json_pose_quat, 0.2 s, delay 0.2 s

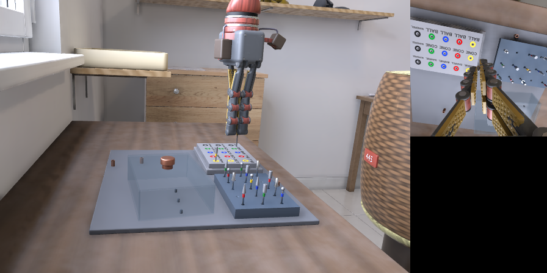R 504 57 111, -1 0 -100, -44 90 1, 4. Camera 546 726 251, 2 -97 -24, -100 -4 6
{"arm": {"position": [0.504, 0.057, 0.111], "rotation": [0.005, 0.225, -0.974, -0.002], "gripper": 0.004}}

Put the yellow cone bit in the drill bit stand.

{"arm": {"position": [0.512, 0.040, 0.082], "rotation": [0.004, 0.225, -0.974, 0.000], "gripper": 0.000}}
